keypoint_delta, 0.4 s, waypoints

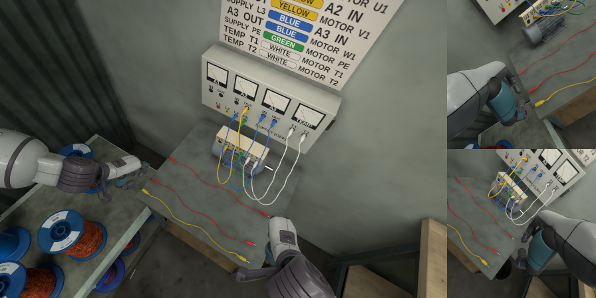R 189 656 98, 7 100 -5, 26 3 97, 7, tips 24 39 133, 26 78 135, 9 54 93. L -273 796 341, 2 100 1, -57 2 -82, 7, tips 24 -39 133, 26 -78 135, 8 -54 93. Base. Camera 879, 7 85 53, 100 -8 0

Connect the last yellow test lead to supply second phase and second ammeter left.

R479654464476502511492500514t500500500i500500500m500500500 L503514496493500494498501502t500500500i500500500m500500500 B500500500
